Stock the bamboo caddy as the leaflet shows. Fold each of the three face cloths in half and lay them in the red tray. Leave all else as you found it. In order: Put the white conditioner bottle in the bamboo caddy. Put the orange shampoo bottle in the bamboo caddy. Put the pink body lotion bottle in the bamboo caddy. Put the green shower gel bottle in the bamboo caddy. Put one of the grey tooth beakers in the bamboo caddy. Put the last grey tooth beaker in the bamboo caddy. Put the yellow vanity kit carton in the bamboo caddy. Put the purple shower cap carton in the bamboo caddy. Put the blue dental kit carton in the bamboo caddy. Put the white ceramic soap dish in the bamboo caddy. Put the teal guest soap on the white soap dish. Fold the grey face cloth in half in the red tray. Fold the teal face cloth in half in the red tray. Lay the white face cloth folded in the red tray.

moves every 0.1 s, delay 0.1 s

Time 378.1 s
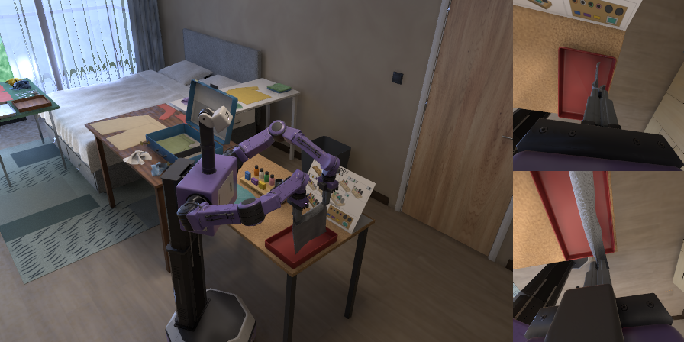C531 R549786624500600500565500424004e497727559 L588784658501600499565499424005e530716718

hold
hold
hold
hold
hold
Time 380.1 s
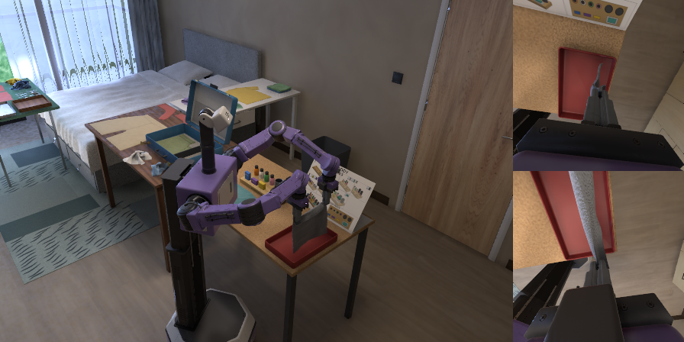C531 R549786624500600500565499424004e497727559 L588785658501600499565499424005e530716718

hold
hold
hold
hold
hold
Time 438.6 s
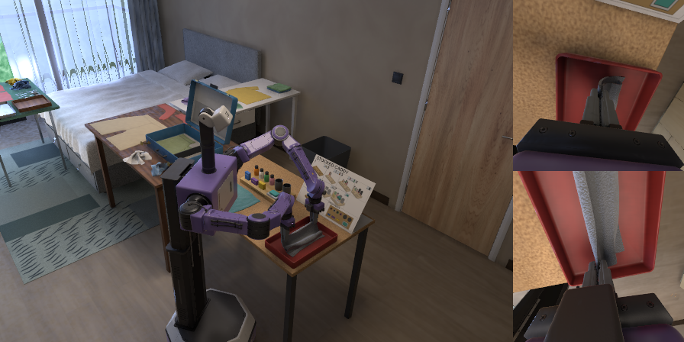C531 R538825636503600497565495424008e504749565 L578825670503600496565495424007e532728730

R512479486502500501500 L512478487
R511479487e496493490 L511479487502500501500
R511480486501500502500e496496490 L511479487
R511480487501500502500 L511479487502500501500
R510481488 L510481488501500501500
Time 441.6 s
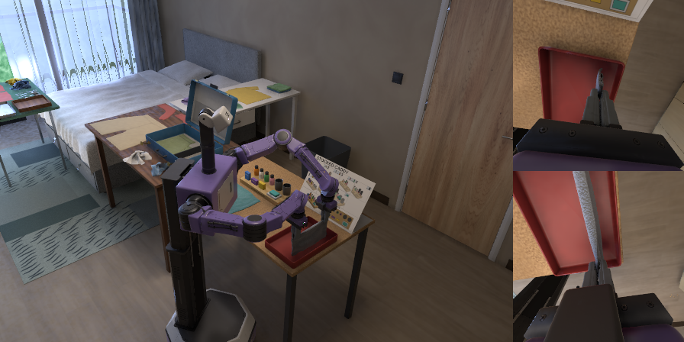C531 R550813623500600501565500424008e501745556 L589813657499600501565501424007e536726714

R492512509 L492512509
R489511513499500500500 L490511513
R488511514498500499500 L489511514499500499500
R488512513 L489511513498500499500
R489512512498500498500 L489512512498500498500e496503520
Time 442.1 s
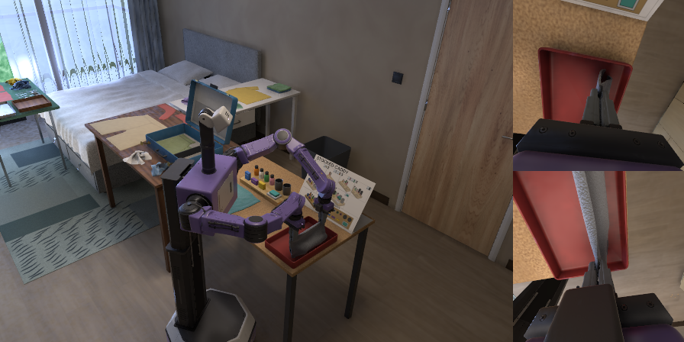C531 R547818627500600499565499424008e501748558 L586818661501600499565499424007e536727717

R489512512498500498500 L489512512498500498500
R489512512497500498500 L490512512498500498500
R490512511497500497500e504505510 L490512512497500497500
R490513511496500497500 L491513511496500497500
R490514510496500496500 L491513510495501496500
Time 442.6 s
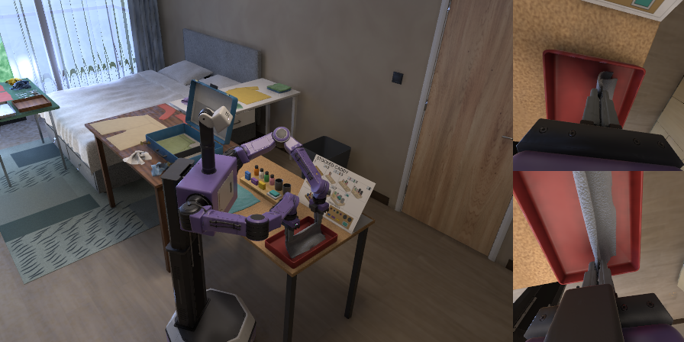C531 R543823632504600496565494424008e503748562 L582823666504600496565494424007e534728725

R490514510495500496500 L491514510495500496500
R490513510495500496500 L490514511495500496500
R491513511495500496500 L490514511495500496500
R491513510495500496500 L491513511495500496500
R491513510495500495500 L491513510495500495500
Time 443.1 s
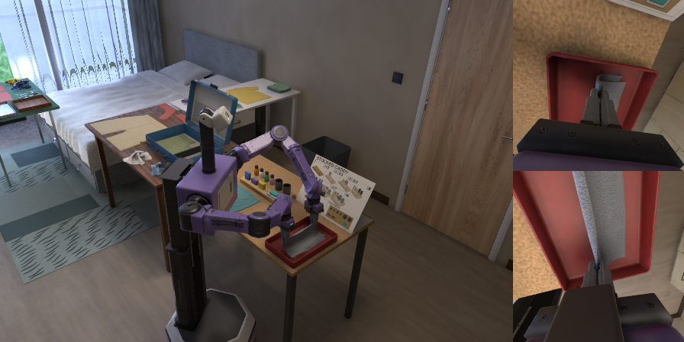C531 R539829636509599489564486425007e505749567 L578829670509599489564485425007e532730733

R491513510495500495500e504504518 L491513510495500495500
R491513510495500495500 L491513510495500495500e491508520
R490514510495500496500 L491513510495500496500
R490514510495500496500 L491514511495500496500
R491513511495500496500 L491513510494500495500
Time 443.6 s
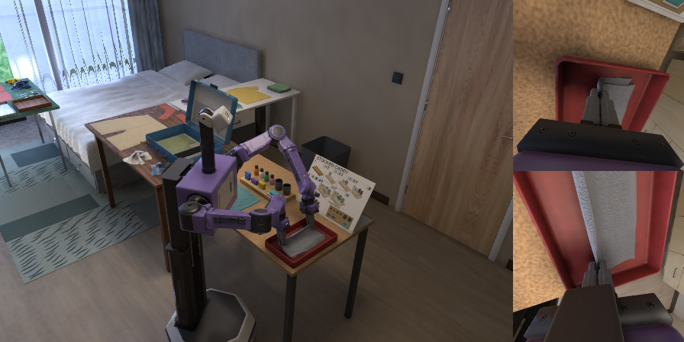C531 R535834640516597482563476426007e506750574 L575834674515597482563476426007e528732741

R492512509495500495500 L492512510494500495500
R493510508495500496500 L493510508495500495500
R494508506496500496500 L494508506496500496500
R495506504497500497500 L496506504
L497504502498500499500
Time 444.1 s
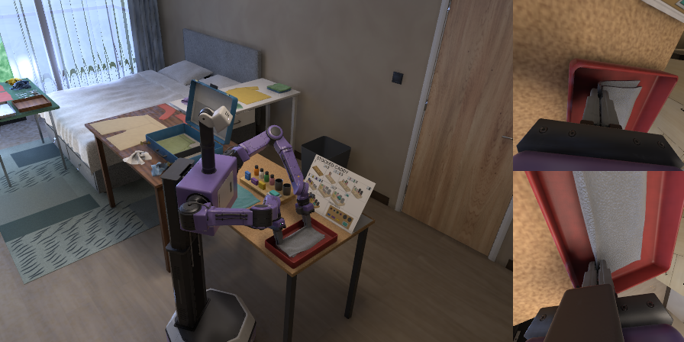C531 R532839644521595475561467428007e507751582 L572839678522594475561467428007e524736748

R498502501
hold
hold
hold
R500500500500500500515 L500500501500500499515
hold
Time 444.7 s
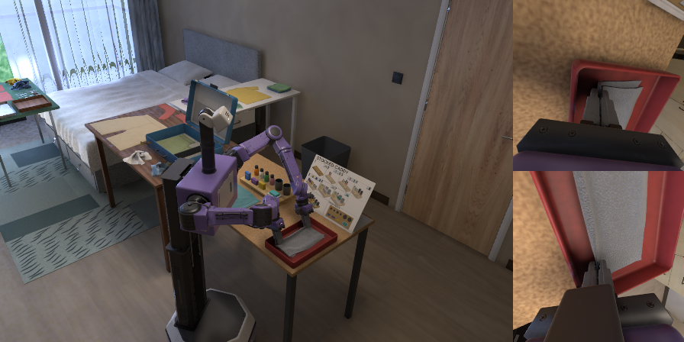C531 R532840644522594474561466429007e507751584 L571840678522594474561466429007e524737749

hold
L500499500500500500500
hold
hold
hold
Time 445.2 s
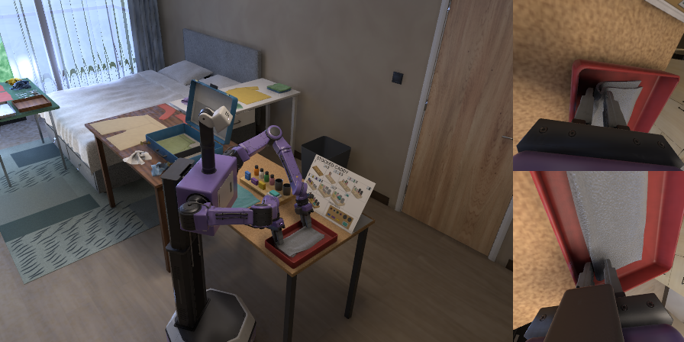C531 R532840644522594474561466429022e507751584 L571839678523594474561465429022e523737749

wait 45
R498496501500500501500 L499497501501500501500
R497492502 L497493502
R497486503502500502500 L496487503503500502500
R496482504504500504503e499493490 L496481503504500504504
R497476503506499506500e499493484 L496475503507499506500
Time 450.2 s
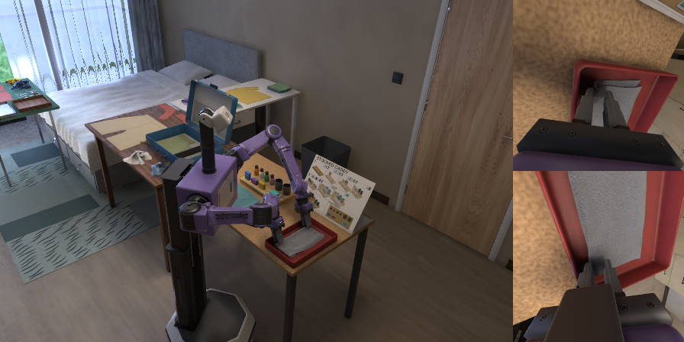C531 R531837645521595475562467428024e507749584 L570837679521595475562468428022e523736750

R497473501508499507503e498493477 L495472501509499508504
R496471496509497508500e497493471 L491471499509497508500
R495472491509494508504e495493466 L485473496509494508503
R493474486508491508500e494496465 L479475495508491508500
R492476482507490507504e492497463 L476476493508489507504
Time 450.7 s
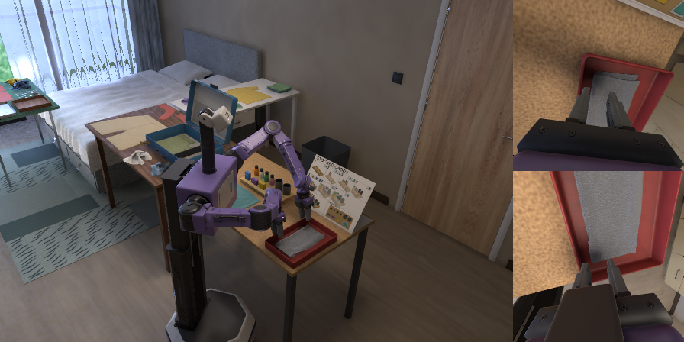C531 R529826644512598487567482428032e506746575 L567826679512598487567482428032e522729747

R491477480506489507500 L475477493507489507500
R491479479506489507500 L475478492506489507500
R491480480505489507500 L477481493505490507500
R492483483504491506504 L480483494504491506504
R493486487503492505500 L484487495504493505500e499490492
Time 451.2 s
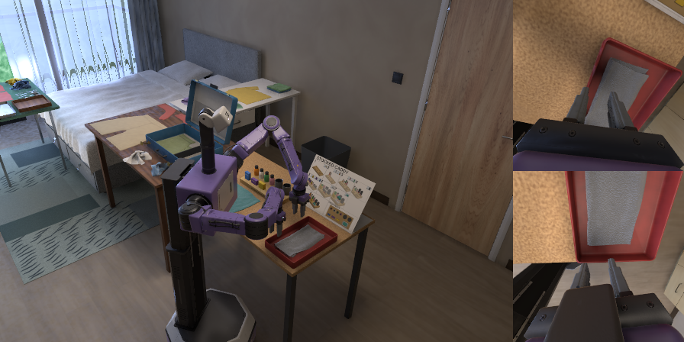C531 R526817636504600497579495439040e502745560 L557817676504600497579495438040e521719742

R495490491502494504500 L488490496503494504500
R498494494 L492494498
R499497497
hold
hold
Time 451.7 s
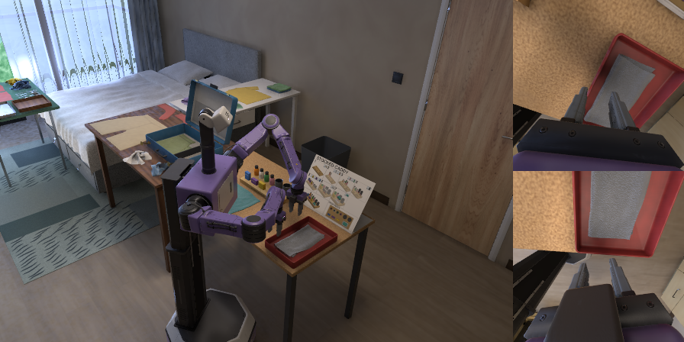C531 R524814633500600499583500444040e500744555 L553814675500600500582500443040e521716739

hold
B500500502
B500500507
B500500516
B500500525
B500500534
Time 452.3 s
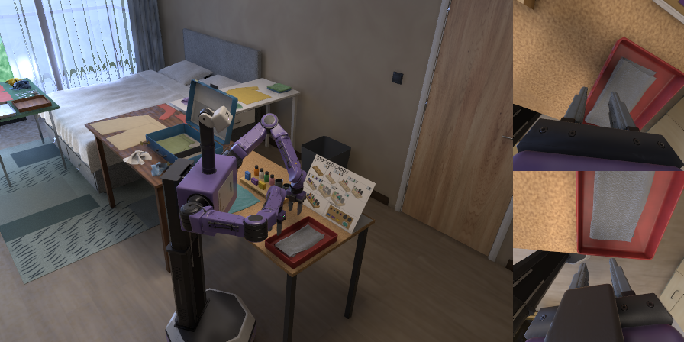C531 R525814635500600499584500446040e502744556 L552814678500600500584501446040e519716741

B500500541
R500500501 L500500501 B500500548
B500500555
L499500501 B500500561
B500500567
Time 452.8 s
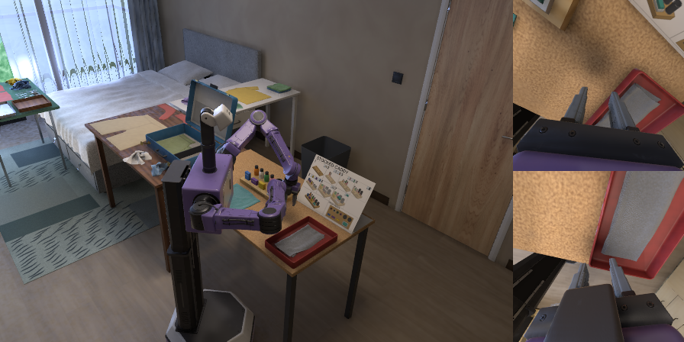C531 R526814651500600499592500461040e515744568 L546814698500600500592501461040e503716753

L499500501 B500500572
B500500576
B500500579
B500500582
R499499501 B500500584
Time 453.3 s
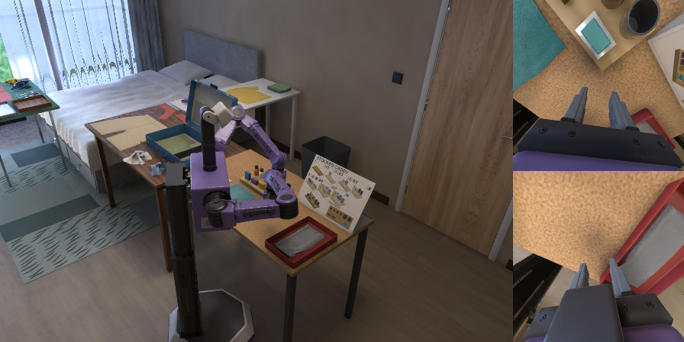C531 R522814676500600499599500488040e534744592 L528814726500600500599500487040e473716768

B500500585
B500500586
R500500500 L499499500 B500500585
B500500583
B500500580
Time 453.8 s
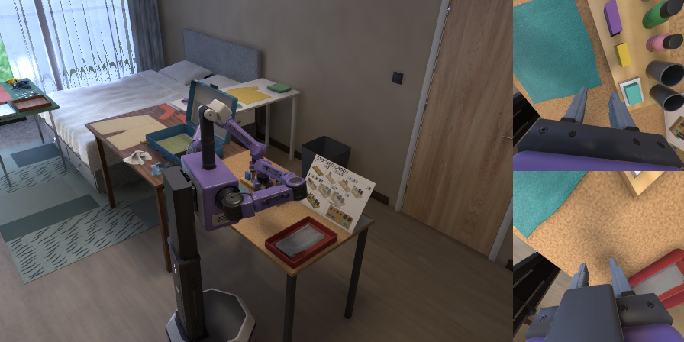C531 R509814702500600499598500519040e547744625 L500814752500600500598500519040e435716774

B500500577
B500500573
B500500568
B500500563
B500500557
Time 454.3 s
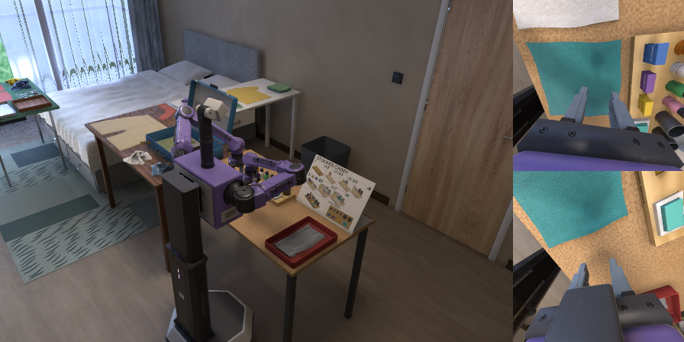C531 R492814720500600499590500544040e549744657 L470814765500600500590500544040e400716769

R501500499 L501500499 B500500550
B500500542
B500500534
L501500500 B500500526
L501500500 B500500518
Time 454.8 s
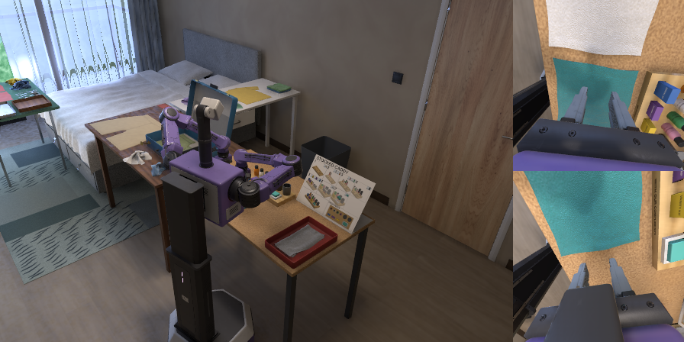C531 R480814728501600499581500558040e546744677 L451814769500600500581500558040e380716761

B500500510
R501500499 L502500500
hold
hold
hold
